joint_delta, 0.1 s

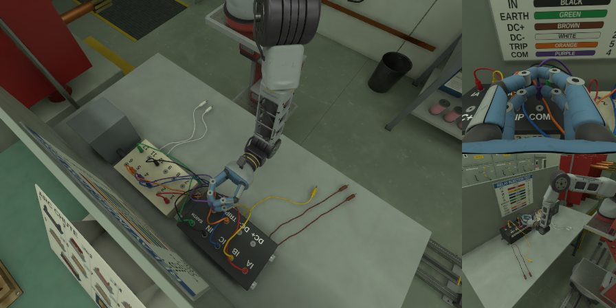R joints -46 75 99 45 -86 86, 751 357 177, 100 1 1, 1 -100 0, 0, tips 19 -6 143, 18 3 142, -18 10 144, -18 -11 145. Torso joints 591. Base. Camera 862 500 830, -36 -28 -89, -64 77 1

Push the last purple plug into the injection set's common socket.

R500508495500498501500t499525483i500465472m500458469r500543469
